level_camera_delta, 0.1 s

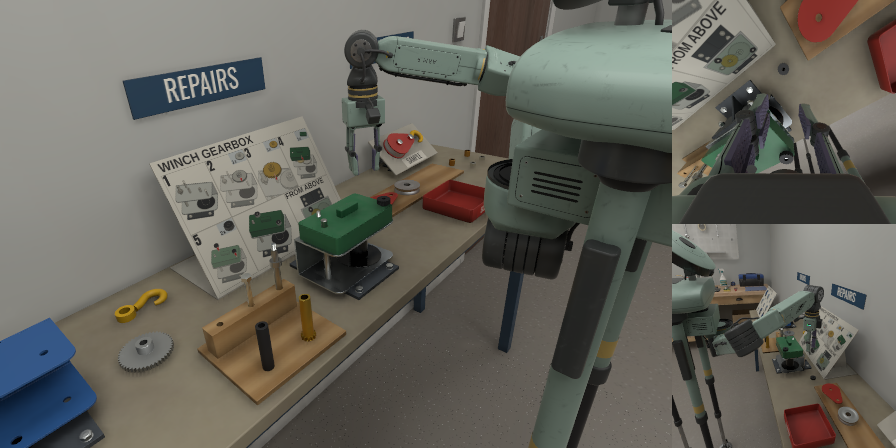R 47 343 939, 0 100 0, 97 0 22, 39. Base. Camera 536, -3 47 88, 100 5 0

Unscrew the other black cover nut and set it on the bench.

R505492483500554500500 B500500500
